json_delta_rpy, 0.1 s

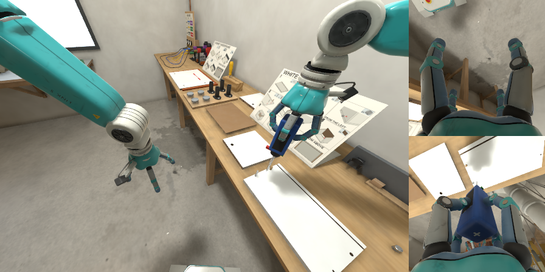R 437 -202 250, 0 2 -100, -76 65 2, 34, tips 0 -23 121, 23 0 121, 0 25 122, -24 0 122. L 418 189 89, 12 7 -99, -50 87 0, 126, tips 0 72 123, 73 0 123, 0 -73 123, -73 0 123. Base. Head 2 42. Camera 160 3 481, 74 3 -67, 3 -100 0

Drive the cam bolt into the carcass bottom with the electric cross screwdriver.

{"right": {"position": {"x": 4.1, "y": 3.8, "z": -3.0}, "rotation": {"roll": 0.3, "pitch": 0.0, "yaw": 0.0}, "grip": 0.16}}
